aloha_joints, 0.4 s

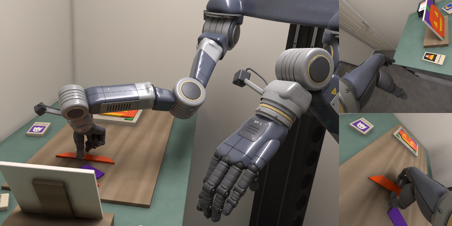R joints -23 61 58 45 -81 -107 116, 530 -267 23, -1 0 -100, -70 -71 0, 19, tips 17 23 106, 17 70 108, 6 44 74, -10 40 66, -22 39 59. L joints 52 55 -49 105 40 -98 20, 517 279 198, 0 0 -100, -100 0 0, 96, tips 15 12 123, 21 -106 124, 4 -106 125, -13 -107 122, -28 -104 102. Torso joints 622. Base. Camera 911 596 517, -58 -73 -35, -80 60 7
[0.904, 0.955, -0.861, 1.839, 0.703, -1.702, 0.349, 1.00, 0.015, 0.012, 0.123, 0.021, -0.106, 0.124, 0.004, -0.106, 0.125, -0.013, -0.107, 0.122, -0.028, -0.104, 0.102, -0.409, 1.057, 1.018, 0.784, -1.405, -1.867, 2.031, 0.20, 0.017, 0.023, 0.106, 0.017, 0.070, 0.108, 0.006, 0.044, 0.074, -0.010, 0.040, 0.066, -0.022, 0.039, 0.059, 0.622, 0.000, 0.000, 0.000]

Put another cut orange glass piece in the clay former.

[0.904, 0.955, -0.861, 1.840, 0.703, -1.702, 0.348, 1.00, 0.015, 0.012, 0.123, 0.021, -0.106, 0.124, 0.004, -0.106, 0.125, -0.013, -0.107, 0.122, -0.028, -0.104, 0.102, -0.393, 1.048, 1.020, 0.759, -1.397, -1.846, 2.047, 0.20, 0.017, 0.023, 0.106, 0.017, 0.070, 0.108, 0.006, 0.044, 0.074, -0.010, 0.040, 0.066, -0.021, 0.039, 0.059, 0.622, 0.000, 0.000, 0.000]
